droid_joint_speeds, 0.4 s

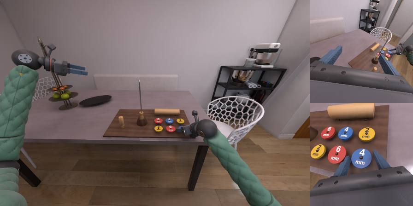R joints 35 24 -37 128 -148 85 22, 699 -1 33, 62 45 -64, 59 -81 0, 68. L joints 21 61 32 112 -80 80 -19, 624 600 383, 76 -57 -31, -62 -78 -7, 110. Torso joints 454. Camera 146 30 493, 85 25 -46, 28 -96 0

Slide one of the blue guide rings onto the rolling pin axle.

[0.00, 0.00, 0.00, 0.00, 0.00, 0.01, 0.00, 0.60, 0.00, 0.00, 0.00, 0.00, 0.00, 0.00, 0.00, 0.00, 0.000]
